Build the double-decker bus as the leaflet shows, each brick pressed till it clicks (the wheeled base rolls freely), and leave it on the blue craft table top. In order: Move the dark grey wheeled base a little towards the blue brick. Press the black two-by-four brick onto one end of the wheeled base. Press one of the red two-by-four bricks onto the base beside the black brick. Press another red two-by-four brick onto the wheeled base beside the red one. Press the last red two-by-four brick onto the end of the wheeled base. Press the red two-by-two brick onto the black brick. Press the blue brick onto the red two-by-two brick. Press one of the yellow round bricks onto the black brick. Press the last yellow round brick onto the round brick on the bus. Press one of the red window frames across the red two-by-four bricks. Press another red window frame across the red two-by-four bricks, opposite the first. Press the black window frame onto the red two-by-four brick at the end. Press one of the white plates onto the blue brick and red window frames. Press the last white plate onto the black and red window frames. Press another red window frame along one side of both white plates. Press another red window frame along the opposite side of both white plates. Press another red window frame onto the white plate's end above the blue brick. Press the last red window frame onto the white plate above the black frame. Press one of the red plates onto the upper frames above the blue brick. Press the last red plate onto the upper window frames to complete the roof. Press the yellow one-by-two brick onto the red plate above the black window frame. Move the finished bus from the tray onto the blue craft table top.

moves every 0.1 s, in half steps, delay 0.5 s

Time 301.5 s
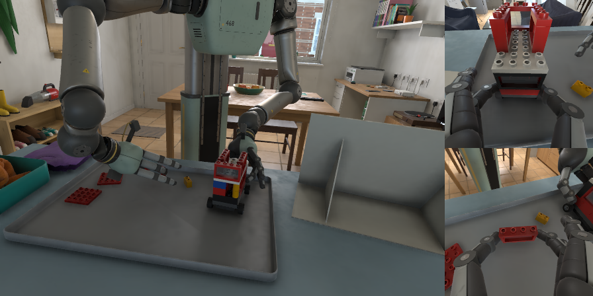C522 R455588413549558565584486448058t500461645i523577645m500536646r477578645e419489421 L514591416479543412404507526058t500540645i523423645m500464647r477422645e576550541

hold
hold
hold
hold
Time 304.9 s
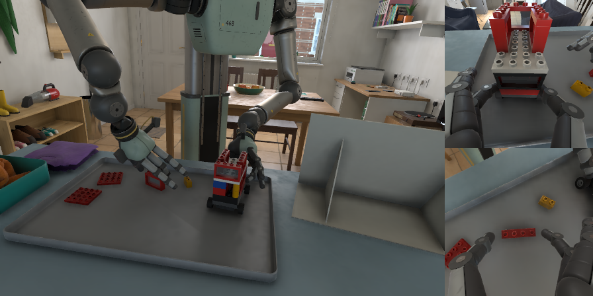C522 R455589414523592531585497447080t500449645i523603629m500547646r477599632e397477434 L514591416479543412404507526058t500540645i523423645m500464647r477422645e576550540

R503492506472500519500
R503494506482500513500
hold
hold
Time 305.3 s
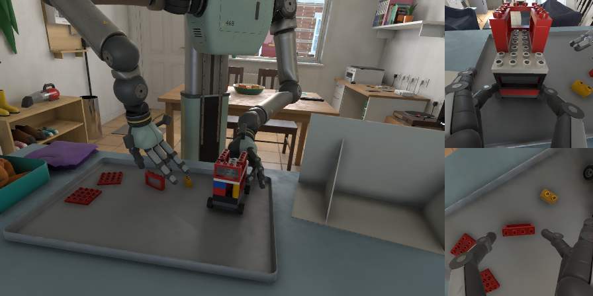C522 R456587415509599510585498447079t500450645i523603629m500547646r477600632e395475436 L514591416479543412404507526058t500540645i523423645m500464647r477422645e576550540

Rt500501500m500498500r500503497
hold
Rt500506500i500498501m500491500r500501499
R501496503t500502500i500500499m500499500r500503497
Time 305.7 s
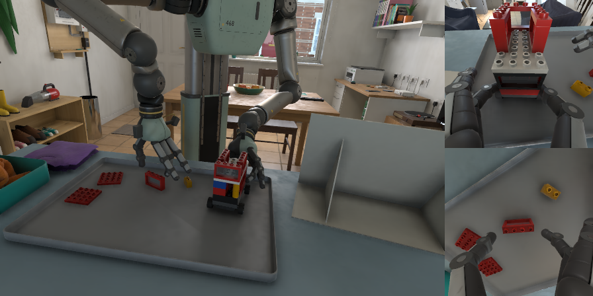C522 R456586415501600499585499447079t500450645i523603629m500547646r477600632e396476435 L514591416479543412404507526058t500540645i523423645m500464647r477422645e576550540

Rt500504500i500499500m500493500r500503498
Rt500500499i500502499m500503500r500504496
Ri500501500
Rt500499500i500501500r500502498
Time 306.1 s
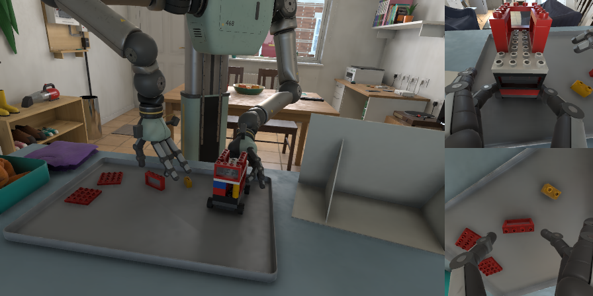C522 R456586415501600500585499447072t500453645i523601630m500543647r477599632e396476435 L514591416479543412404507526058t500540645i523423645m500464647r477422645e576550540

hold
hold
hold
R501506503498502499500
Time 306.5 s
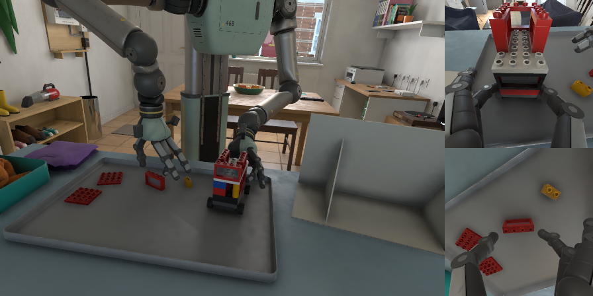C522 R456586415501600500585499447071t500454645i523603629m500543647r477601630e396475435 L514591416479543412404507526058t500540645i523423645m500464647r477422645e576550540

R502514501
R501518503
R501520503
R501518503
R502512501
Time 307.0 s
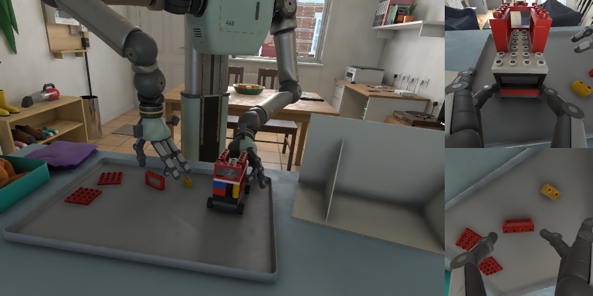C522 R456586415501600499585498447074t500453645i523602630m500545647r477603629e396476435 L514591416479543412404507526058t500540645i523423645m500464647r477422645e576550540

R500506500
R499502502
R501500503
hold
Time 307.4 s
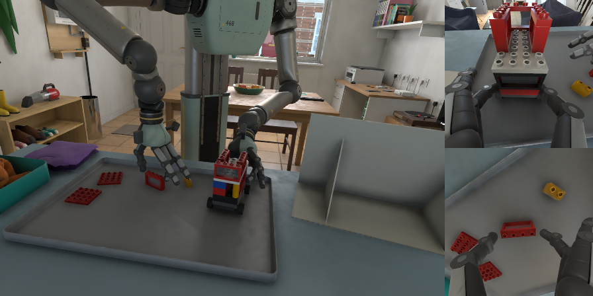C522 R457591415502600499584498446074t500453645i523602630m500545647r477603629e397477434 L514591416479543412404507526058t500540645i523423645m500464647r477422645e576550540

Rt500502500m500498500
Rt500505500m500495500
hold
Rt500505500m500495500
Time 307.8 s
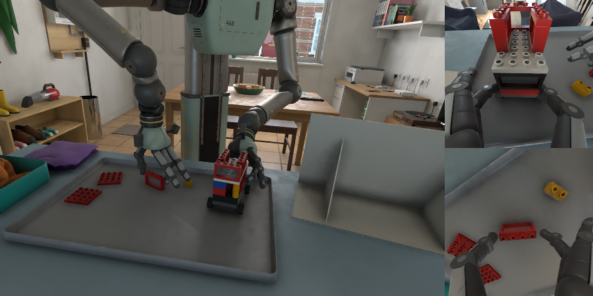C522 R457592415502600499584498446074t500453645i523602630m500545647r477603629e397478434 L514591416479543412404507526058t500540645i523423645m500464647r477422645e576550540

Rt500505500m500495500
Rt500505500m500495500
Rt500505500m500495500
Rt500506499m500491499r500499501
Rt500518497i500498502m500472493r500495504
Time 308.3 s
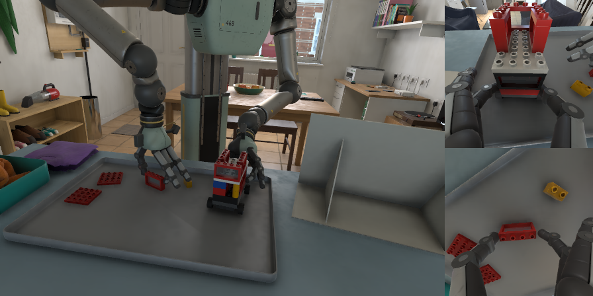C522 R457592415502600499584498446065t500457645i523602630m500540647r477603629e397478434 L514591416479543412404507526058t500540645i523423645m500464647r477422645e576550540

Rt500530492i500495505m500456484r500494505
Rt500533490i500492507m500453480r500494505
R505490503t500535489i500493506m500452479r500494505
R510478503i500494505r500494505
R519462503500498500500i500494504r500493505
R528448503500496500500r500493504
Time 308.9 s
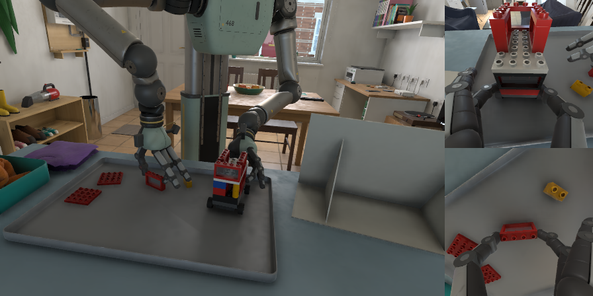C522 R457592415502600499584498446058t500461645i523601631m500536646r477600631e397478434 L514591416479543412404507526058t500540645i523423645m500464647r477422645e576550540

R541430504500492500500i500497502r500494504e516486483
R550418504502490501500i500496503r500494504
R557410503502488501500i500495503r500493504
R560414507501488503500i500498501r500496502
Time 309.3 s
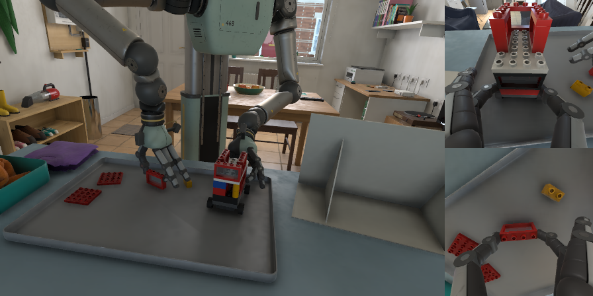C522 R458589415502600499584498446057t500462645i523593637m500536646r477593637e397477434 L514591416479543412404507526058t500540645i523423645m500464647r477422645e576550540

R565416505499490502500e546486461
R570418505500490500500i500499500r500499500e552470457
R577426504502490501500i500498501r500498501e565456453
R583436505502488501500i500497502r500497501e581450450 Le501500498
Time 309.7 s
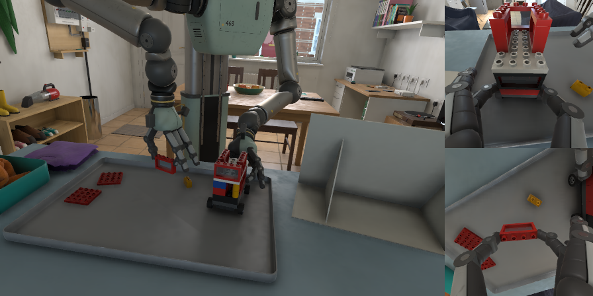C522 R467574415502600500588498452056t500462645i523588641m500536646r477586642e401474430 L514591416479543412404507526058t500540645i523423645m500464647r477422645e576550540

R594454507500488500500i500496502r500497501e590446453
R598478507500490500500i500498501e601444458
R595514505500490500500e606452466
R583542505500488500500i500499500r500499501e600476474
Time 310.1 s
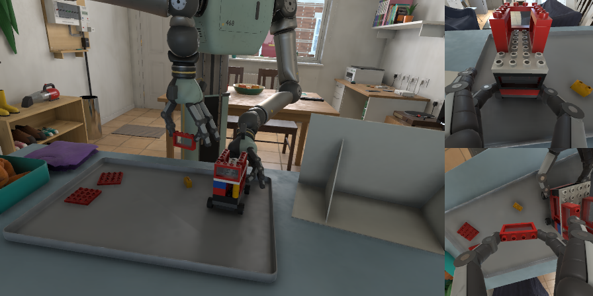C522 R481556415502600500591498459056t500462644i523585642m500536646r477582643e412469421 L514591416479543412404507526058t500540645i523423645m500464647r477422645e576550540

R557554503500490500500e573506482
R535554503500492500500e545524488
R519546503501494498500i500497501r500499500e531524494
R512530504
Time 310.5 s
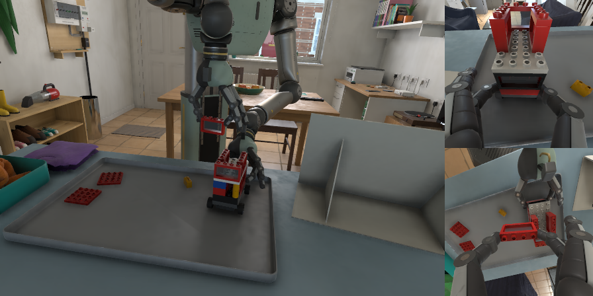C522 R502549416501600500594499467056t500462644i523582644m500536646r477579645e434457412 L514591416479543412404507526058t500540645i523423645m500464647r477422645e576550540

R505512503
R503506504
hold
hold
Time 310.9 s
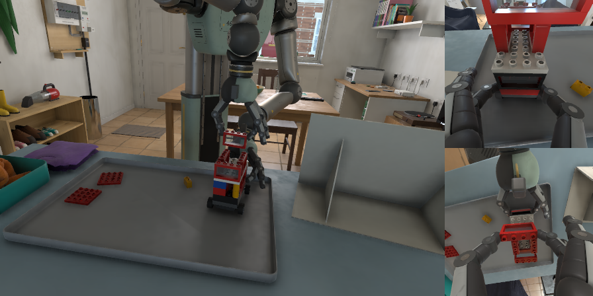C522 R513562416500600501597500474056t500462644i523580644m500536646r477578645e446459409 L514591416479543412404507526058t500540645i523423645m500464647r477422645e576550540

hold
R499506502498500499500t500535489m500450478
R499514502496498498500
R501514503
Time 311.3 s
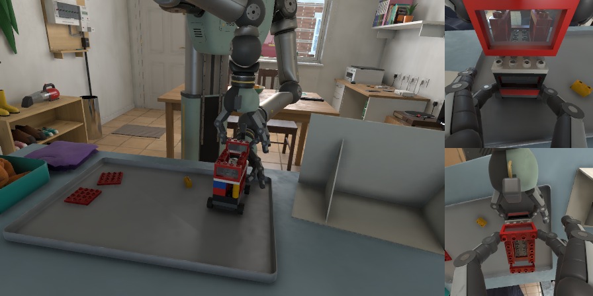C522 R514564416501600501597499474056t500462645i523578645m500536646r477577645e447461409 L514591416479543412404507526058t500540645i523423645m500464647r477422645e576550540

R501510503
R501506503
R501504503
R502502505
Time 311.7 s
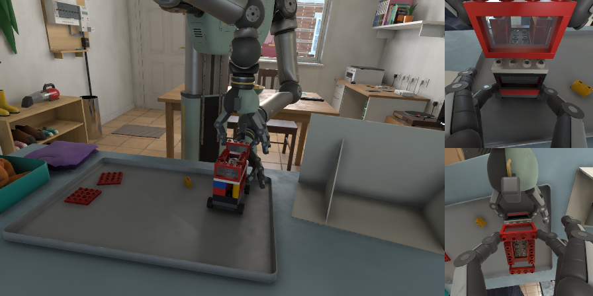C522 R514566416502600500597498475056t500462645i523578645m500536646r477577645e447462409 L514591416479543412404507526058t500540645i523423645m500464647r477422645e576550540

hold
R498502504
R497502501
R498502499
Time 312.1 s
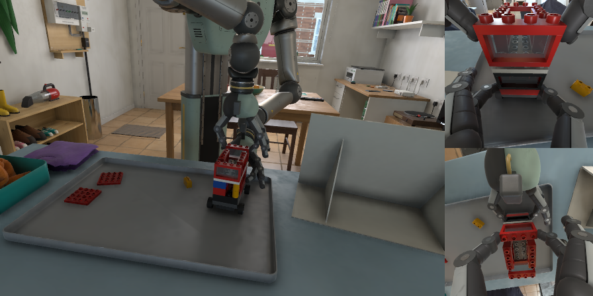C522 R514568416502600499597498475056t500462645i523578645m500536646r477577645e447463409 L514591416479543412404507526058t500540645i523423645m500464647r477422645e576550540

R499502497
R502502501
R504502505
R503502506
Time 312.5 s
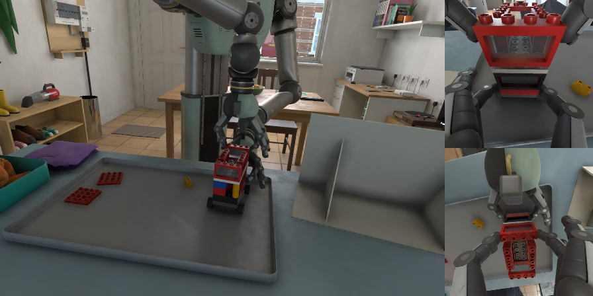C522 R514568416502600499597498475056t500462645i523578645m500536646r477577645e447463409 L514591416479543412404507526058t500540645i523423645m500464647r477422645e576550540

R502504505
R501506503
R499508502
R499512502
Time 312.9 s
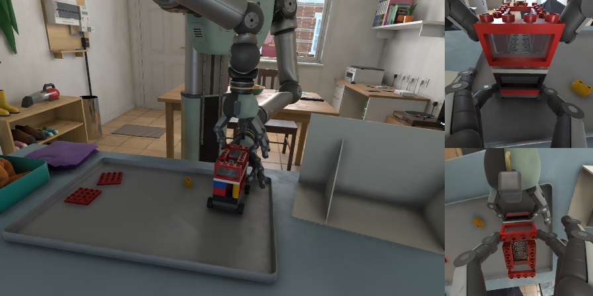C522 R514568416502600499597498475056t500462645i523578645m500536646r477577645e448463409 L514591416480543412404507526058t500540645i523423645m500464647r477422645e576550540

R501518503
R501522503
R501526503
R502524501
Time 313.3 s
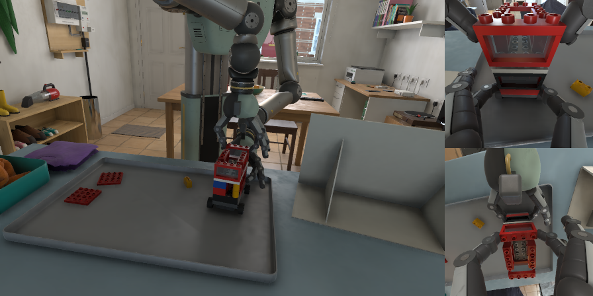C522 R514568416502600499597498475056t500462644i523578645m500536646r477577645e447463409 L514591416479543412404507526058t500540645i523423645m500464647r477422645e576550540

R499522502
hold
R499520502
R499514502
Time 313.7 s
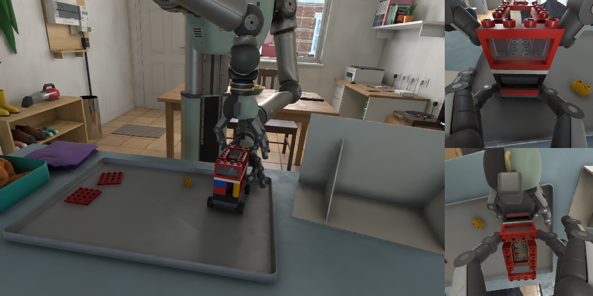C522 R514569416502600499597498475056t500461644i523578645m500535645r477577645e448464408 L514591416480543412404507526058t500540645i523423645m500464647r477422645e576550540

R499506502
R499504502
R499504502
hold
hold
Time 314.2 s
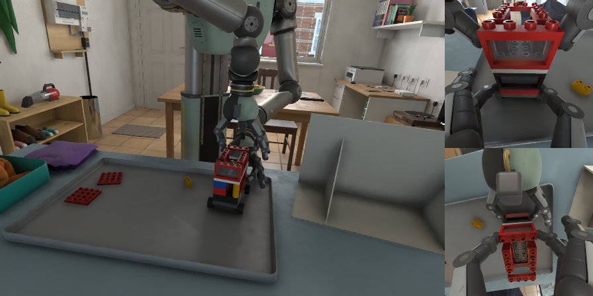C522 R514569416502600499597498475056t500461644i523578645m500535645r477577645e448464408 L514591416480543412404507526058t500540645i523423645m500464647r477422645e576550540

R501504503t500519496m500473493
Rt500500499m500499500
Rt500499500m500500501
Rm500501500
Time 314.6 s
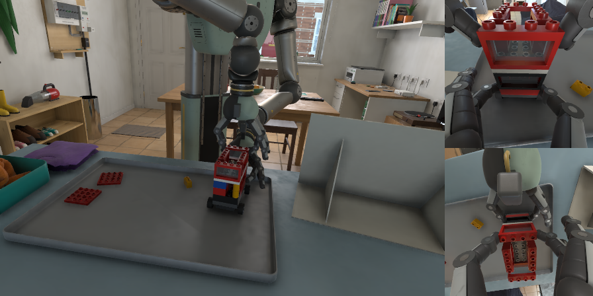C522 R514569416502600499597498475056t500461644i523578645m500535645r477577645e447464408 L514591416480543412404507526058t500540645i523423645m500464647r477422645e576550540

Rt500500501
Rm500500499
R498492504t500496500i500502499m500504500r500502499
R498478504t500494500i500512494m500509501r500512494
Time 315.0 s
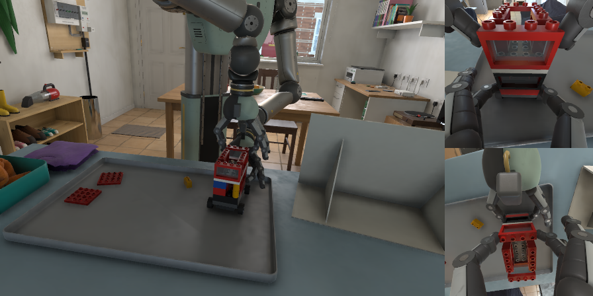C522 R514569416502600499597498475059t500459644i523578645m500536646r477577645e447464408 L514591416480543412404507526058t500540645i523423645m500464647r477422645e576550540

R491460504t500500501i500522486m500482498r500522486
R481444506500496500500t500516499i500514492m500460489r500515491
R459438505500492500500t500490500i500514489m500501500r500515489e451464512
R431442507500488500500t500490500m500512503
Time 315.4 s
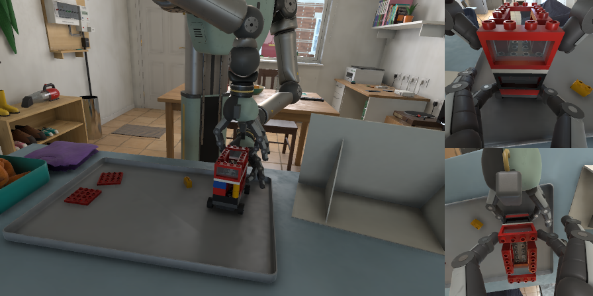C522 R514569416502600499597498475063t500457645i523578645m500538646r477578645e447464408 L514591416479543412404507526058t500540645i523423645m500464647r477422645e576550540

R409464509501488503500t500491500i500506495m500518505
R398492509501486503500t500502499m500505501
R393514509501486503500t500508499
R396524508500488500500t500511500
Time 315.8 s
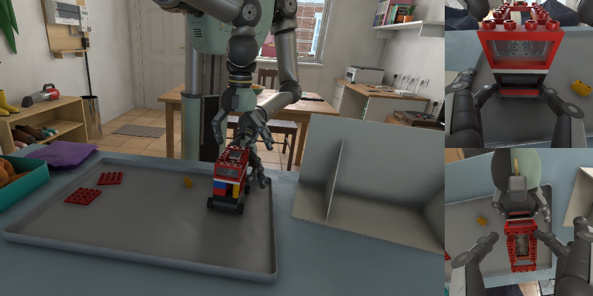C522 R509559416502600499598498478038t500460645i523597634m500516642r477597634e440458410 L514591416479543412404507526058t500540645i523423645m500464647r477422645e576550540

R396530508500488500500t500511500
R397534511499486502500t500513499i500497503m500479495r500497502
R400536510501486503500t500501500i500499500m500499500r500501500
R401536509501486503500t500501500m500503501
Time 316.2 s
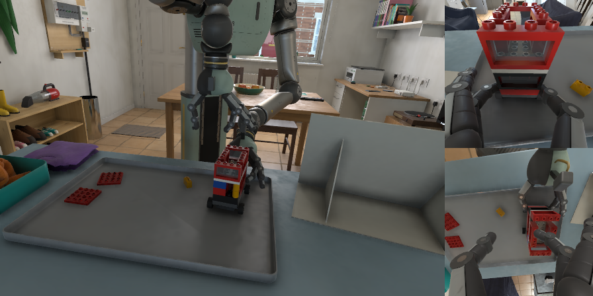C522 R491555418502600500599498487064t500452645i523603629m500534647r477602629e418459418 L514591416480543412404507526058t500540645i523423645m500464647r477422645e576550540

R402538509499488502500t500501500i500501499m500509502
R401540509499488502500t500501500i500504496m500505500
R402542509499486502500i500504496m500502500
R402544509499486502500i500504496
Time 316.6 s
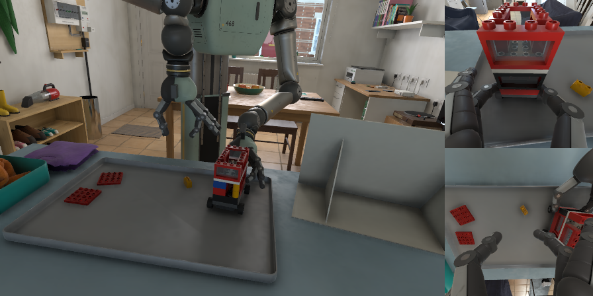C522 R468562419502600500600498497043t500464645i523602630m500525645r477601630e398467433 L514591416480543412404507526058t500540645i523423645m500464647r477422645e577550540

R408544508499486502500i500502498m500501500e466498564
R415546507500486500500
R434540506500488500500 Lt500481496m500528493
R456530506499490502500
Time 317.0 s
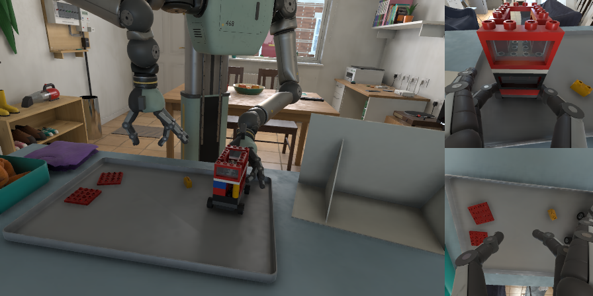C522 R444572421501600501600499507051t500464645i523600631m500532646r477602629e384472451 L514591416479543412404507526058t500540645i523423645m500464647r477422645e577550540

R476520503499492502500
R492510503
R499502502
hold
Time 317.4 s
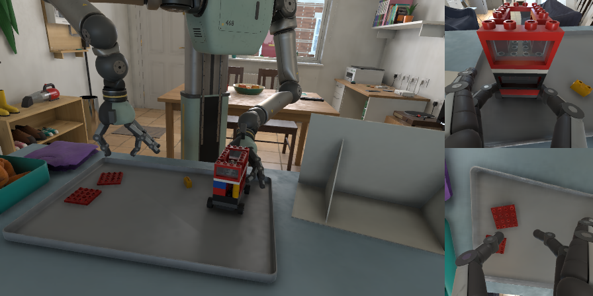C522 R427581422501600501599499516051t500464645i523599632m500533647r477602629e378471462 L514591416479543412404507526058t500540645i523423645m500464647r477422645e577550540

hold
hold
R499510502
R498524499
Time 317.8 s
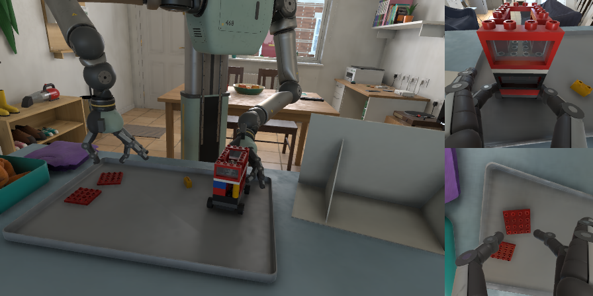C522 R422585422500600501598500521051t500464645i523599632m500533647r477602629e378471463 L514591416479543412404507526058t500540645i523423645m500464647r477422645e577550540

R498534499
R500536500
R500530500e510494472
R501522503e510494476
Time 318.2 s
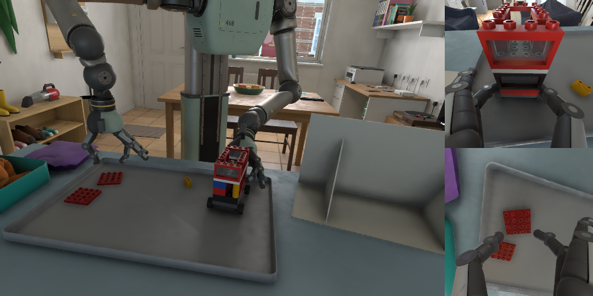C522 R422585422500600501598500520051t500464645i523599632m500533647r477602629e378471462 L514591416479543412404507526058t500540645i523423645m500464647r477422645e576550540

R500516504e508498484
R502508501498500499500e503496490
hold
hold
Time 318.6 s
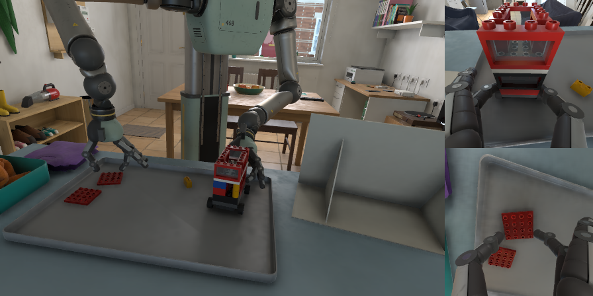C522 R422593421500600501598500521051t500464645i523599632m500533647r477602629e380471457 L514591416480543412404507526058t500540645i523423645m500464647r477422645e577550540

Ri500503498
R501498503t500502500i500504497m500498500
Rt500505500m500495500
hold
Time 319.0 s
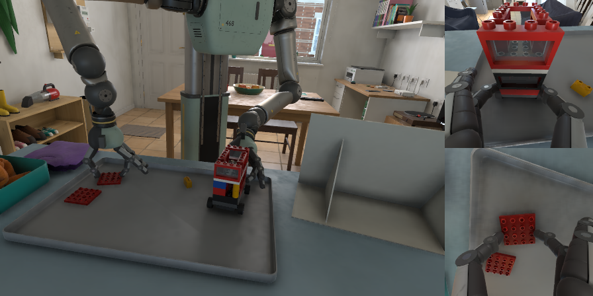C522 R422596421500600500598500520051t500464645i523599632m500533647r477602629e382470454 L514591416479543412404507526058t500540645i523423645m500464647r477422645e577550540

Rt500505500m500495500
Rt500505500m500495500
Rt500505500m500495500
Rt500505500m500495500
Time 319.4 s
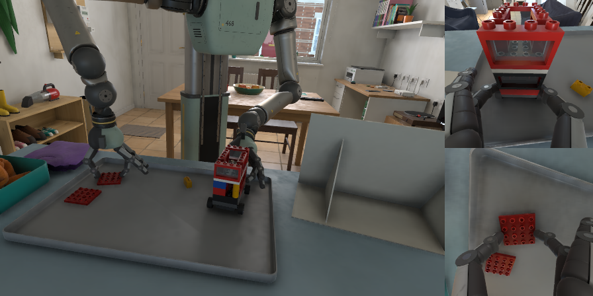C522 R422596421500600500598500520050t500465645i523601630m500533647r477602629e382470454 L514591416479543412404507526058t500540645i523423645m500464647r477422645e577550540

Rt500505500m500495500
Rt500505500m500499500
Rt500505500
Rt500505500
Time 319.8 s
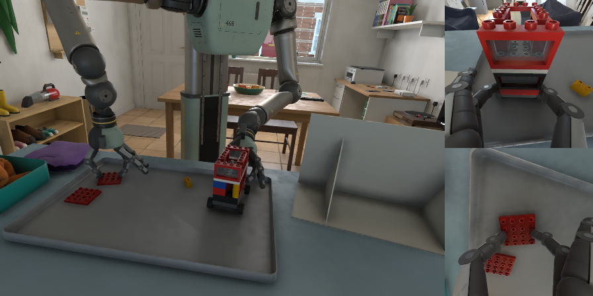C522 R422596421500600500598500520039t500471645i523601631m500527647r477602629e382470454 L514591416479543412404507526058t500540645i523423645m500464647r477422645e577550540

Rt500503499m500493498
Rt500508497i500499501m500486496r500496504
Rt500512496i500496504m500478493r500494505
R502498501t500513496i500493506m500478493
R506490501i500492506r500494505
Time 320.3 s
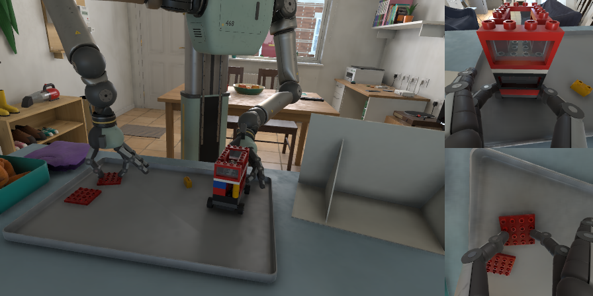C522 R422596421500600500598500520036t500474645i523601631m500528647r477602629e382470455 L514591416479543412404507526058t500540645i523423645m500464647r477422645e577550540

R514480499500498500500t500511496i500494505m500481494r500494505
R527466496500492500500t500507498i500494504m500487497r500493505
R542454488500482500500t500506498i500494504m500489497r500494505
R561448483500474500500i500496503
